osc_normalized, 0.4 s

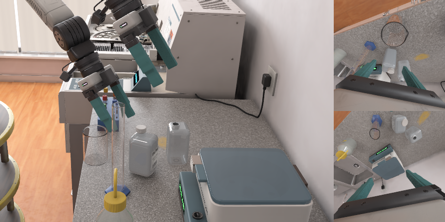R 749 -403 345, 54 -20 -82, 34 94 0, 110. L 654 -250 146, 50 -27 -82, 48 88 0, 88. Camera 667 -1290 672, 10 90 -43, 100 -8 6

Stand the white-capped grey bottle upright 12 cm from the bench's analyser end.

[0.001, 0.000, -0.001, 0.000, 0.000, 0.000, -0.99, 0.249, -0.131, -0.272, 0.000, -0.006, 0.063, -0.60]
